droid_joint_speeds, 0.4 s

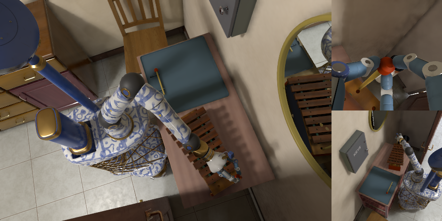R joints -3 29 -53 110 -17 -13 130, 525 -440 317, 54 -71 -44, -80 -60 -1, 19, tips 0 -18 146, 16 9 145, -14 8 145. Torso joints 547. Base. Camera 340 -438 1400, -1 33 -94, 95 -30 -11

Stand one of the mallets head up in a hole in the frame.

[0.16, -0.06, 0.19, -0.01, -0.09, 0.07, 0.05, 0.97, 0.000, 0.000, 0.000, 0.000, 0.000, 0.000, 0.000, 0.000, 0.000, 0.000, 0.000, 0.000, 0.000]
